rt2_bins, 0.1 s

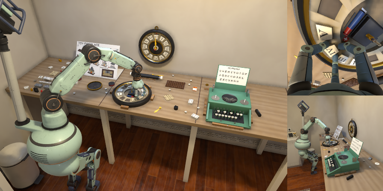R 400 -421 819, -3 -6 -100, 100 1 -3, 30, tips 0 -26 147, 15 8 145, -23 14 147. Base. Camera -909 -845 1858, 77 22 -60, 27 -96 -2

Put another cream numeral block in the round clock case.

0 128 128 128 129 127 128 228 128 127 128 128 128 128 127 130 128 128 128 128
